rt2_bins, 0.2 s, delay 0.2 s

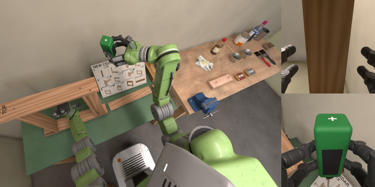R 577 -37 609, 69 65 -33, 73 -63 27, 34, tips 19 -21 144, 18 30 147, -18 28 147, -18 -22 143. L 560 290 363, 0 -1 100, 100 0 0, 105, tips 18 60 147, 18 -60 147, -18 -60 147, -18 60 147. Base. Camera 175 56 1035, 35 -27 -90, -41 -90 11

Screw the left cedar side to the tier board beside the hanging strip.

0 123 162 141 133 135 140 216 128 128 128 128 128 128 128 128 128 128 128 128 128 128 128 128 128 128 44 128 128 128 128 128 128 128 128 128 128 128 128 128 128 128
